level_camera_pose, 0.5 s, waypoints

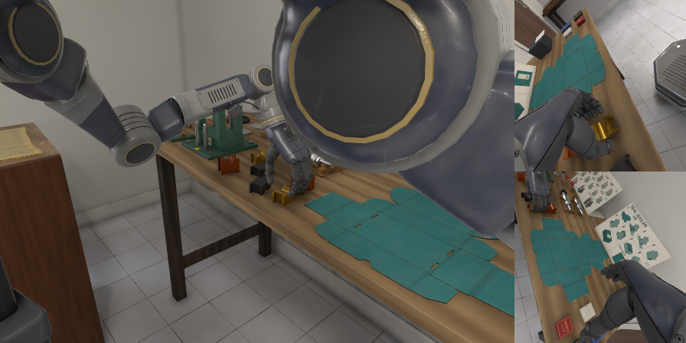R 366 168 360, 0 100 0, 21 0 98, 96, tips 15 -12 123, 21 106 124, 4 106 125, -13 107 122, -28 104 102. L 58 367 741, -10 99 10, -74 -14 66, 50, tips 15 -15 124, 21 -79 125, 4 -79 125, -12 -80 122, -27 -82 109. Base. Camera 411, 0 41 91, 100 0 0
R591542340500600500521500598096t500500500i500500500m500500500r500500500l500500500 L515592435490599510426486566050t500500500i500500500m500500500r500500500l500500500 B500500500

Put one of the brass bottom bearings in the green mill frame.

L514598435489599509426486566050
